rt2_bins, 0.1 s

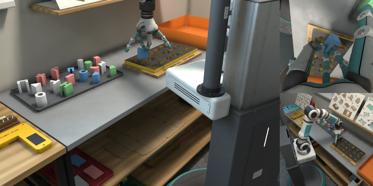R 514 100 915, 1 1 -100, 96 -27 0, 10, tips 0 -13 146, 106 -34 135, 8 10 147, -8 10 147, -106 -34 135. Base. Camera -677 764 1410, 78 -41 -48, -47 -88 -2

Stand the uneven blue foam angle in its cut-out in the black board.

0 129 108 126 128 128 139 255 128 128 128 128 128 128 128 128 128 128 128 128 128 128 128 128 128 128
